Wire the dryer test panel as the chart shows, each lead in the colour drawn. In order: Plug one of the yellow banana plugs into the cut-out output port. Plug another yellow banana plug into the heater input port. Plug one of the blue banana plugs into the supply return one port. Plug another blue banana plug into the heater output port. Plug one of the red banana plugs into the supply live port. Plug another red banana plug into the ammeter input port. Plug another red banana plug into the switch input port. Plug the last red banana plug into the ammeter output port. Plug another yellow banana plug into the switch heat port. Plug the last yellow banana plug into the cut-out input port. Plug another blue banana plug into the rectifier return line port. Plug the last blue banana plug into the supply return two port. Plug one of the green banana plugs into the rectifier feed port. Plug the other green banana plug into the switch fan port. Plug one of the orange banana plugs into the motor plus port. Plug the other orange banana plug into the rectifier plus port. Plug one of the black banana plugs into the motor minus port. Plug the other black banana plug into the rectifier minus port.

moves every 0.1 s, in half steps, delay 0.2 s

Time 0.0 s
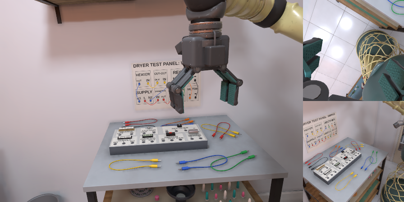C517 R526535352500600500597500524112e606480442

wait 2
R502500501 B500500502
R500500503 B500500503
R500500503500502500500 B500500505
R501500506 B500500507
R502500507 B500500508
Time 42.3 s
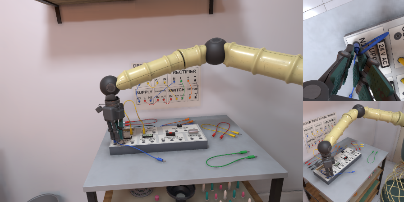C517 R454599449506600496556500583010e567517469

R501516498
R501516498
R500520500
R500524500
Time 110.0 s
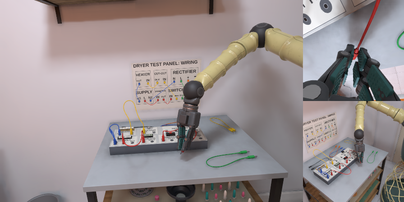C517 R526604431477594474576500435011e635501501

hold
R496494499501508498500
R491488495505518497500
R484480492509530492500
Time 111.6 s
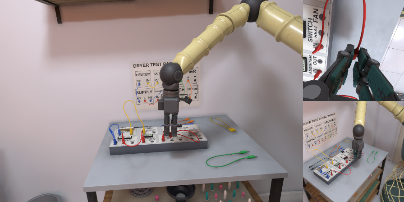C517 R512586430499600500485500401011e607471476

R477482512494548485500
R479484519491548485500
R480488522490548487500
R480492525490548487500
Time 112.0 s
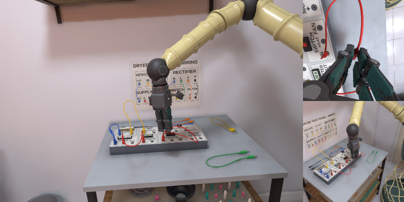C517 R507582432510599494450500414011e602471473

R483494525492546488500
R485496521491538492500
R490498518492528494500
R493498515494520495500
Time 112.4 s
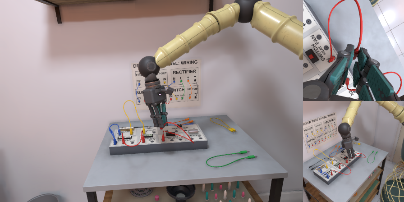C517 R503580438515597482423500436011e600474474

R493500512494518498500
R493500515494522498500
R492502519493528497500
R490504525488536496500
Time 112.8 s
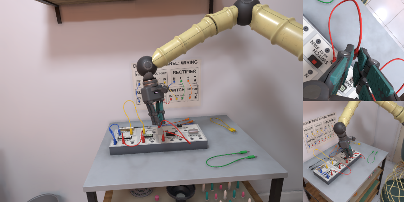C517 R501580441514596475414500450011e601476476

R488508531485544496500e521536535
R488510534485548496500e533562555
R489514532483550496500e540572561
R489520530483550499500e539558550
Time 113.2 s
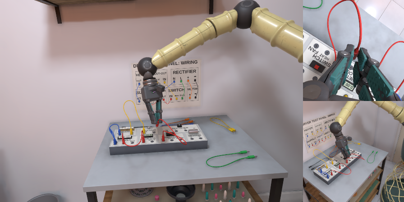C517 R499581447508593463403500477011e605484484

R488526524483550502500e542554544
R491538521482550503500e546560545
R494548521483546505500e545556539
R496554515488538506500e538554533
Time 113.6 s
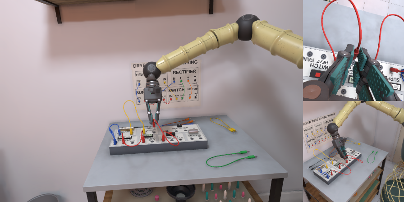C517 R496586453493587451401500514011e614497494

R496552502492528504500e526558529
R495542493496516502500
R495532491499508502500
R496518492
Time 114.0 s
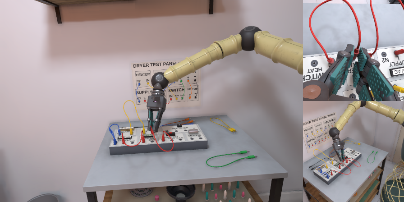C517 R495597455478582448408500539011e619508499

hold
hold
hold
hold
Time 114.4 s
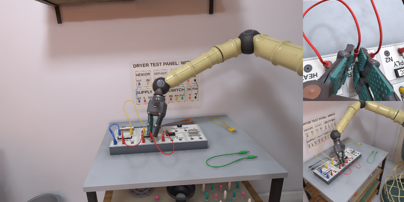C517 R495601454476582448409500541011e619508499

hold
R498502499
R498504499
R498504496
R498504496
R500504497
R500504500
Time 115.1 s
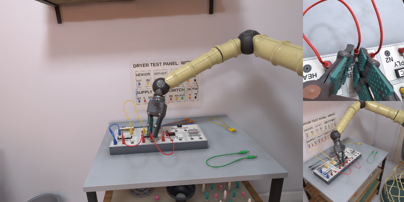C517 R494602454477582448409500541011e618509499

R502506501
hold
R500504500
hold
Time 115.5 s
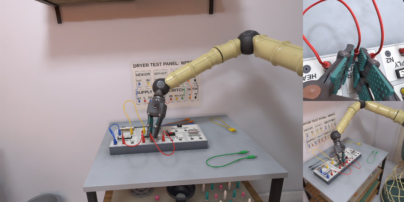C517 R494602454476582448409500541011e618509500

hold
R502498501512500494500
R502496504524500489500
R501494506530500486500
R501492506530500486500
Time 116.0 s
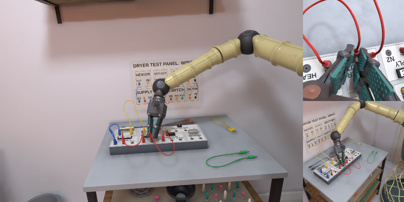C517 R494602454478585453409500541011e615503497

R502492507529500487500
R502494504529500487500
R502494501530500486500
R500494503531498487500
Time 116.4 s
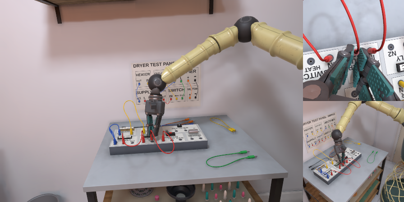C517 R495601456487595472409500541011e606489487

R502492501531498487500
R500492500529500487500
R500494497529502487500
R500496497529500487500
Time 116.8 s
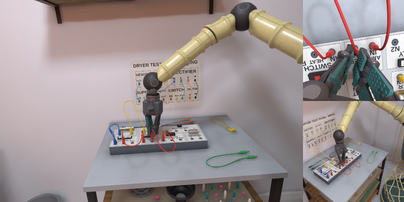C517 R495600456497600493408500540010e596477474

R500502497520500491500
R500510500
R502514501
R502516501
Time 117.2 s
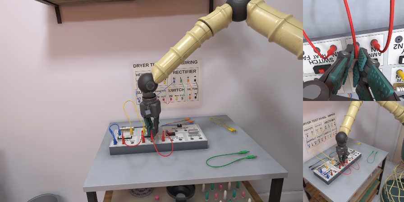C517 R495599455504599510409500541010e589472464

R500518500
R500520500
R500518500
hold
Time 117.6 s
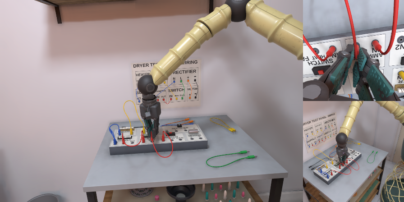C517 R495601455504599510409500541010e588473464

hold
hold
hold
hold
R500504500
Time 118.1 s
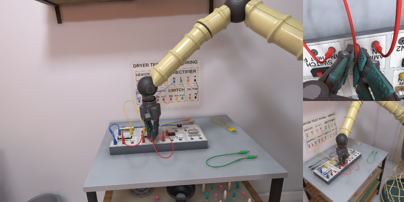C517 R495602455504599510409500541010e588473464

R502498501500500500515
hold
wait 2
R498496499
R500478500497500500500
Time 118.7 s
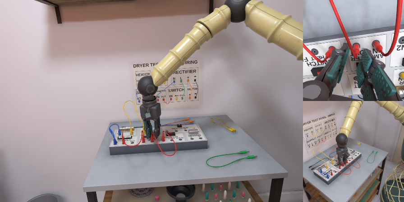C517 R495602456504599510409500541025e588473464

R506454502496500502500
R512422510492500504500
R521400515489496507500
R535406523492484519500
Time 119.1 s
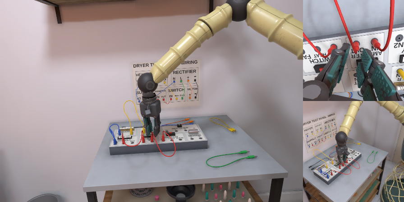C517 R496595456503600508409500541025e595469466

R547428525496470533509
R549456525504460539500
R551480523510456542500
R549492519516456541500
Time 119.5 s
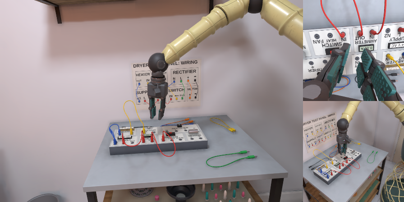C517 R504577461484599503405484526031e621463476

R550492518520456542500
R553492517523454542500
R556494517524454540500e620524530
R556496517524454537500
